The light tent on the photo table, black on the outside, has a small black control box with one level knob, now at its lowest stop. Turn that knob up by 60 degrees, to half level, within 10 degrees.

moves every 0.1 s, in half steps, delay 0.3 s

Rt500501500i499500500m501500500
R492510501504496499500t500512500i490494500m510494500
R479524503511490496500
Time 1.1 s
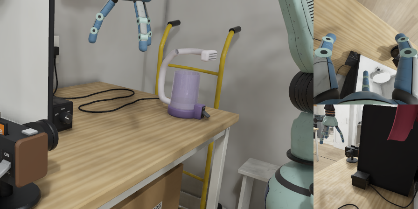C514 R486515450500600500447500415142t500418647i571541647m429541647e571450466

R463540502519484493500t500511499i491495499m509495499
R451552502523480494500t500507499i491495499m509495499
R445560501526476492500t500506500i490495500m510495500
R443558501528476492500t500505500i490494500m510494500
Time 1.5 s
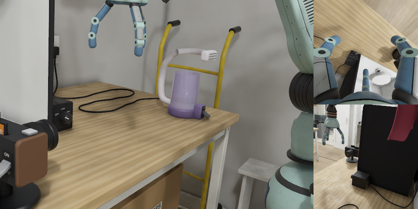C514 R483518450502600505451505413125t500429647i561535647m439535647e568451465

R441562501528476492500t500506500i489494500m511494500
R441562501527476494500t500507500i490494500m510494500
R443562503527476494500t500508500i490494500m510494500
R446562506527478494500t500508500i496497500m504497500
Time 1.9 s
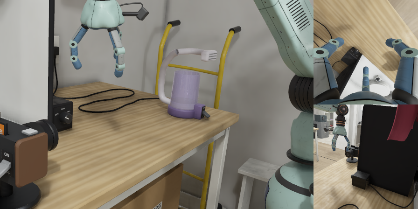C514 R473529451506597522466523409107t500436647i552530647m448530647e553460458

R450564510528476492500t500508500i496498500m504498500
R456562511526476492500t500509500
R463556514525478494500t500500501i495497499m505497499
R471552518523480496500t500510499i483490497m517490497
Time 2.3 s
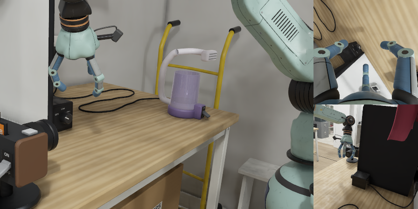C514 R460542452505590542483543411084t500445647i541524647m459524647e539473451

R479542517519482497500t500505499i494496499m506496499
R488532514515486496500t500516497i487493497m513493497
R494518509509492497500t500498501i510505502m490505502
Rt500496501m490506502
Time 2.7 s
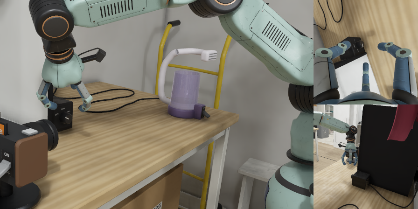C514 R451555456501580560501560420063t500454647i532518645m468518645e531484446

R500502502
Ri505503500
hold
hold
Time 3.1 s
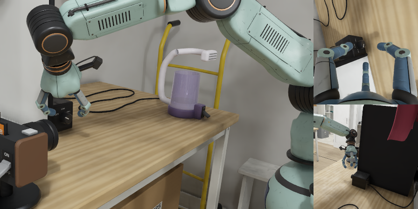C514 R450558458499577564506564423065t500457647i535520646m465520646e529487445

R501502504t500501500i499500500m501499500
R501518516t500505500i496498500m504497500
R499536530
R498544536t500505500i496498500m505498500
R501542535t500505500i496498500m505498500
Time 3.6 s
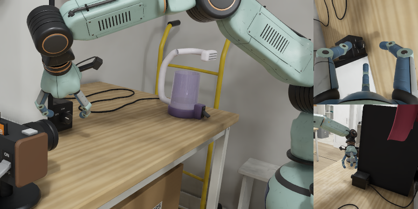C514 R450559458499577564506564423074t500455647i539522646m461523647e529487445

R502536529t500505500i496498500m505498500
R500530522i496498500
R499522518t500506498i492495498m508495497
R498514512t500501500i498499500m501499500
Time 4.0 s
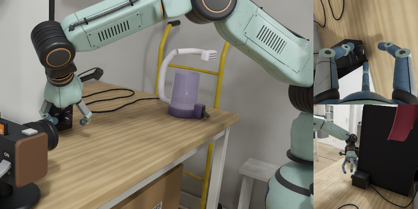C514 R450567465500577564506564423064t500461647i535520647m466520647e528488449

R499506506
R500502502i502501501
hold
hold
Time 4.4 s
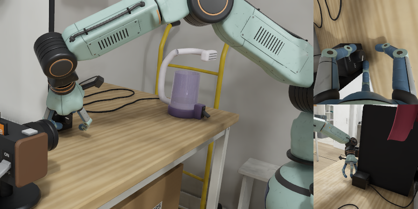C514 R450572469499577564506564423050t500466646i529517646m472516645e527490450

R498500502t500512500i490494500m511494500
R497498504
R497498504t500512500i489494500m511493500
R497500504t500501499i498499499m502498499
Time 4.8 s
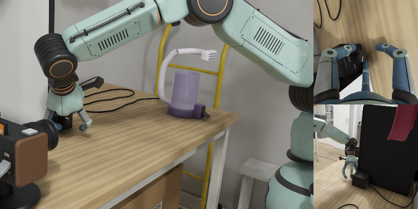C514 R450573470499577564506564423054t500465647i531518647m470518647e527490451

Rt500505498i495497498m506496497
R498500502500500502500t500510495i489493494m513491493
R498498502493500507500t500515494i483490491m518488490
R500498502484500512500
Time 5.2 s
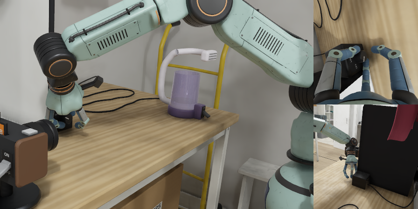C514 R449572470499577564506564423032t500476647i520512647m479513647e526490451

R502498502475498514500t500515494i492495496m516486491
R502498500471498518500t500513495i497499500
R502498500469500519500i500500501m516485491
R502498502468500521500
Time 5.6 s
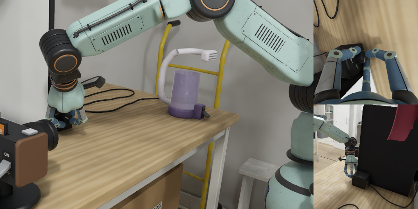C514 R449572471496580560503560420018t500478645i507504639m482514646e528487453

R504498503468500521500
R504498503469498519500m515484490
R504498503469498519500
R504498503469500519500
